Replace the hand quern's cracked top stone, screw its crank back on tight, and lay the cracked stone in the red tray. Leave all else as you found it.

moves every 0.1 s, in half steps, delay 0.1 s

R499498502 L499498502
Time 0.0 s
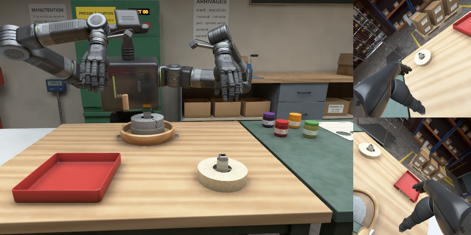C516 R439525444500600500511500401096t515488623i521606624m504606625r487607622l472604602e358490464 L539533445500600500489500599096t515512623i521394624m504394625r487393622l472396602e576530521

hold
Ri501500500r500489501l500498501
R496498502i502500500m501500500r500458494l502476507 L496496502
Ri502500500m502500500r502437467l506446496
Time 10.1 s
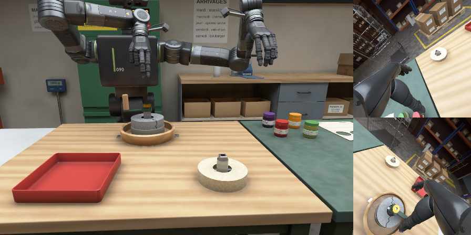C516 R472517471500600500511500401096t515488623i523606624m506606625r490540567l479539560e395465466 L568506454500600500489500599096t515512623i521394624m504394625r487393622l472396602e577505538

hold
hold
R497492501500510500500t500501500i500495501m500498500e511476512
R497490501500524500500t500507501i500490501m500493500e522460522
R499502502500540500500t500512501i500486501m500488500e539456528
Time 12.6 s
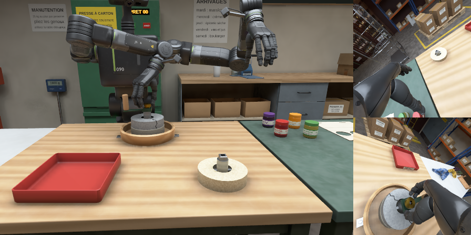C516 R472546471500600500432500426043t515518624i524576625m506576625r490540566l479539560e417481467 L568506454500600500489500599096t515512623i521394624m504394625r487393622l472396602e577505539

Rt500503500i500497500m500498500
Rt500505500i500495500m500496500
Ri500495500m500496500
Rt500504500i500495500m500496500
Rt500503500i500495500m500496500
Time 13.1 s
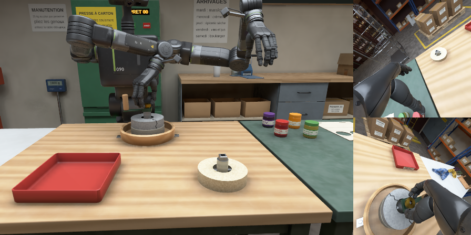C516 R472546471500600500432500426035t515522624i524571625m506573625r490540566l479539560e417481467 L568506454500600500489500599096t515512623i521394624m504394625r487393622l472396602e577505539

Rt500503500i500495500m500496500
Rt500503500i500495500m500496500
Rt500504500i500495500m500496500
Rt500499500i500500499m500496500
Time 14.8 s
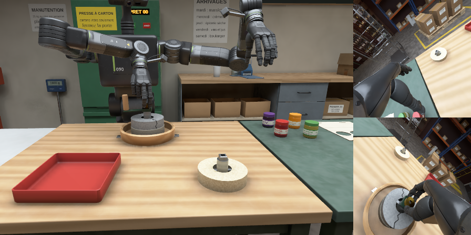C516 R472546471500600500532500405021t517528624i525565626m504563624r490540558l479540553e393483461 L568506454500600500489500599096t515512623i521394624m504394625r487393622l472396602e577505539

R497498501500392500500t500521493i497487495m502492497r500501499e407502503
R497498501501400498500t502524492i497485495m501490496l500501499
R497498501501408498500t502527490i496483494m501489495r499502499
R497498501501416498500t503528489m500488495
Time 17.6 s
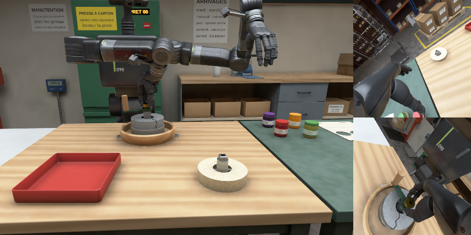C516 R472546471500600500449500586025t515525624i526566626m505565625r490543556l478542551e413496464 L568506454500600500489500599096t515512623i521394624m504394625r487393622l472396602e577505538

R494498501500616500500t500495499i500508499m500507500r500499502l500499501
R494498501500620500500t501493500i499508500m501508501r501497503l501497503e394500483
R496498502500622500500t500495500i498505499m501505500r500498506l500499504
R497498501499620497500t500499500i498501500m501502500r500499504l501499503e390480497
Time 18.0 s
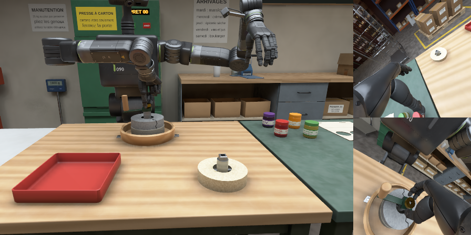C516 R472546471499600500523500597037t515521624i526573625m505572625r490541558l478540552e395497460 L568506454500600500489500599096t515512623i521394624m504394625r487393622l472396602e577505539

R499498502499618497500t500501500r500500503l500501504
R499496502499614497500r500500502e421432510
R498496503501598498500r500500502l500500503
R496496502501580498500r500500502e477412516
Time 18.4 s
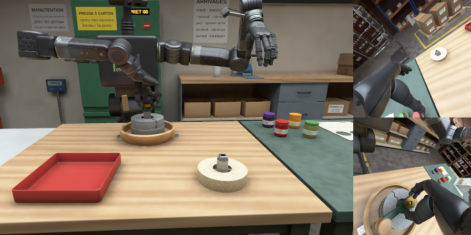C516 R472546471499600500586501551039t515519624i524574625m506574625r490540563l478540557e376490460 L568506454500600500489500599096t515512623i521394624m504394625r487393622l472396602e577505539

R496498502498570499500r500500502
R497496501498566499500r500500502
R498498503500564500500l501499501e513448513
R498498503501562498500e509494501
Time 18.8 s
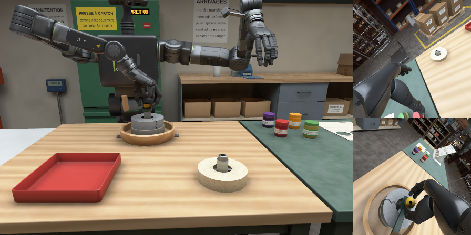C516 R472546471499600499600501501039t515520624i524574625m506574625r490540565l478540559e374472464 L568506454500600500489500599096t515512623i521394624m504394625r487393622l472396602e577505539

R498500503501562498500e505534489
R497498501500574500500e513560480
R498498499500594500500e541558481
R501496498498610499500
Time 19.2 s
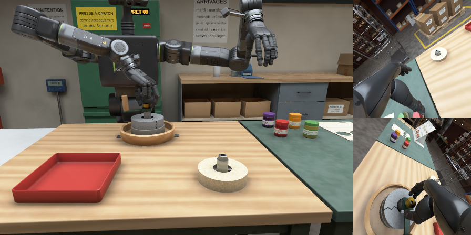C516 R471546471499600501590501457039t515520624i524574625m506574625r490540566l479539560e375476462 L568506454500600500489500599096t515512623i521394624m504394625r487393622l472396602e577505539

R502496501498618499500e609498498
R501498503499620502500
R499498502499620502500
R497496501499620502500e608540511
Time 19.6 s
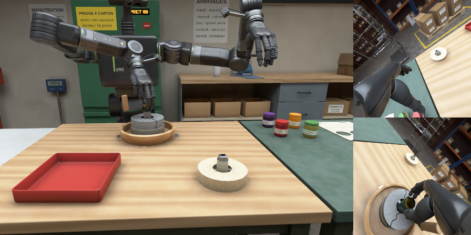C516 R472546471501600501534501406039t515520624i524574625m506574625r490540566l479539560e393479461 L568506454500600500489500599096t515512623i521394624m504394625r487393622l472396602e577506538

R496500502501622503500e602540517
R495500504501610503500
R497500505501590503500e566516520
R498498503501564503500e541500515
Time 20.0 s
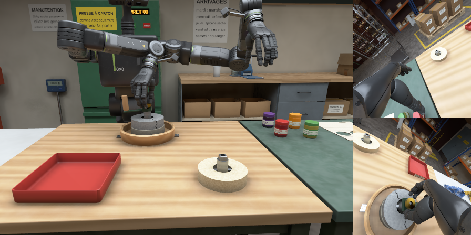C516 R472546471501600500456501410039t515520624i524574625m506574625r490540566l479539560e411486464 L568506454500600500489500599096t515512623i521394624m504394625r487393622l472396602e577505539

R496498502499532502500
hold
hold
R499498502
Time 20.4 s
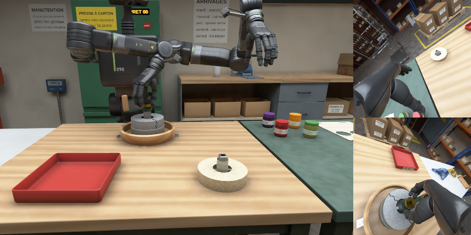C516 R472546471500600499432500427039t515520624i524574625m506574625r490540566l479539560e416486466 L568506454500600500489500599096t515512623i521394624m504394625r487393622l472396602e577505538

Rt500502500i500498500m500499500
Rt500504500i500495500m500496500
Rt500504500i500495500
Rt500504500i500495500m500496500
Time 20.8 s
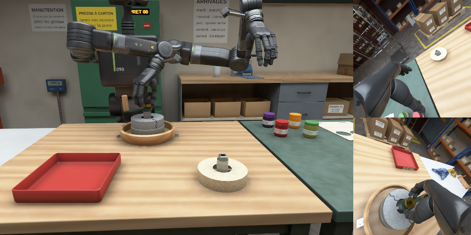C516 R472546471500600500432500427036t515521624i524572625m506573625r490540566l479539560e416486466 L568506454500600500489500599096t515512623i521394624m504394625r487393622l472396602e577505539

Rt500503500i500495500m500496500
Rt500503500i500495500m500496500
Rt500503500i500500499m500496500
Rt500499500i500498499m500501500
Rt500506499i499495499m500498499r500500499l500500499
Rt501512497i499491499m500494498r500500497l500500497
R497498501500496500500t501510498i499493499m500495499l501500497
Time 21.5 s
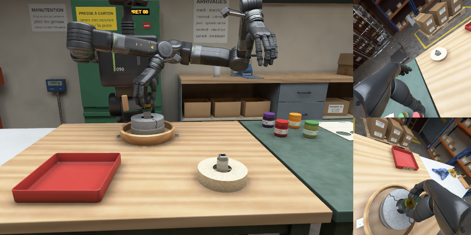C516 R472546471500600500432500427026t515526624i524567625m506568625r490540566l479539559e416486466 L568506454500600500489500599096t515512623i521394624m504394625r487393622l472396602e577505539

R497498501500476500500t501511497i499493498m500495498r500500497
R499498502500452500500t501512497i498493498m500495498r500500497l501501497
R496498502501422498500t500513497i498492498m500493498
R496498502501398498500i499492498r500500497l500500498
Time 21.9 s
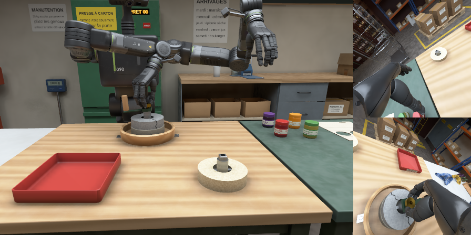C516 R472546471500600500445500417023t516527624i524565625m506566625r490540562l479539556e414484465 L568506454500600500489500599096t515512623i521394624m504394625r487393622l472396602e577505539

R496498502500384500500t499513497i499491498r500501497l500500498
R496498502500380500500t499516496m500493498l500500498e402508481
R496498502500380500500t499518495i499490497m500492497r500501498l500501498
R496498502500380500500
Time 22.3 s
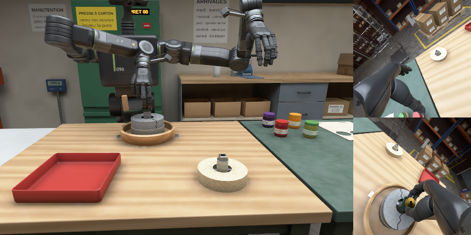C516 R472546471500600500516500401023t517527624i524564626m506566625r490540558l479540553e398482461 L568506454500600500489500599096t515512623i521394624m504394625r487393622l472396602e577505539

R497498501500384500500i498489497m500491497r499501499l500501499
R497498501501390498500l500501499e408506504
R497500501501398498500
R497498501501410498500r500501499
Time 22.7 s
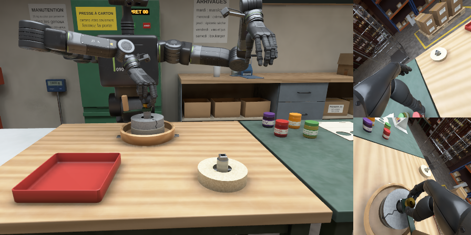C516 R472546471499600500582501443022t516528624i524564626m506566625r490541557l478541551e377485460 L568506454500600500489500599096t515512623i521394624m504394625r487393622l472396602e577505539

R497498501501418498500
R498498499502422497500
R498498499501422498500e503546495
R498498499501424498500
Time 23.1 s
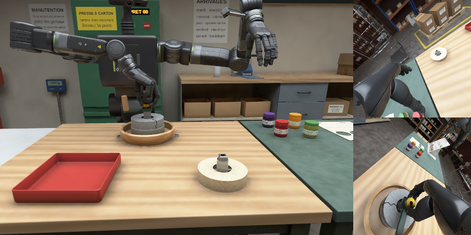C516 R472546471499600499600501499022t516527624i524564626m506566625r490542556l478541551e371486461 L568506454500600500489500599096t515512623i521394624m504394625r487393622l472396602e577505539

R498498499502416501500
R498500499502404501500
R498500499502392501500
R498498499502386501500e596528496
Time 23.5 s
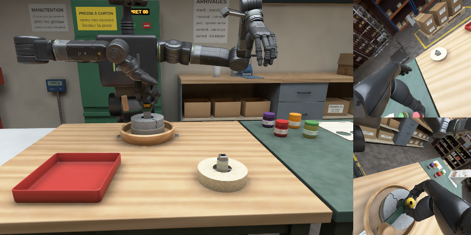C516 R472546471500600499584501555022t516527624i524564626m506566625r490542556l478541551e376497460 L568506454500600500489500599096t515512623i521394624m504394625r487393622l472396602e577505539

R500498500502382501500
R499498502502378501500t498518494r500501499e619498509
R499498502502380501500e614472515
R499498502500380500500e608464521
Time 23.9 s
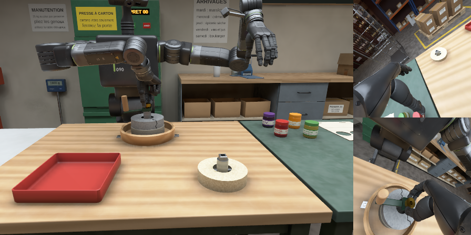C516 R472546471500600500519500598022t516527624i524564626m506566625r490542556l478541551e395501460 L568506454500600500489500599096t515512623i521394624m504394625r487393622l472396602e577505539

R501498503499390502500
R501498503499408502500e573482524
R501498503499436502500e550480519
R501498503499466502500
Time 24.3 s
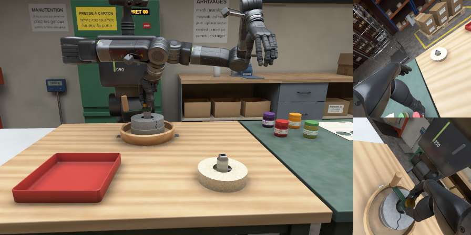C516 R472546471501600500447500585022t516527624i524564626m506566625r490543556l478541551e413496464 L568506454500600500489500599096t515512623i521394624m504394625r487393622l472396602e577505538

hold
hold
Rt498514496i499492497m500494498
R499498504500504500500t499506499i500497499m500497499
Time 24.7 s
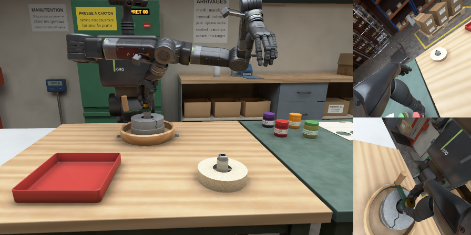C516 R472546471500600500435500576022t516528624i524564626m506566625r490543556l478541551e416494465 L568506454500600500489500599096t515512623i521394624m504394625r487393622l472396602e577505538

R499498504500526500500t500499500i500501500m500501500
R498498503500554500500t500499500m500501500e472504489
R499498502500584500500t500498500i499502500m500501500
R497498501500606500500t500498500i499502500m500502500e419506478
